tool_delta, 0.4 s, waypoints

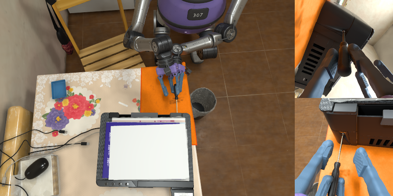R 89 968 360, 21 60 -77, -94 34 0, 36. L 120 1057 402, -1 0 -100, 70 -72 0, 16. Camera 1142, -2 95 32, 100 2 0

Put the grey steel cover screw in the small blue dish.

R500500500 L501500496500500535484
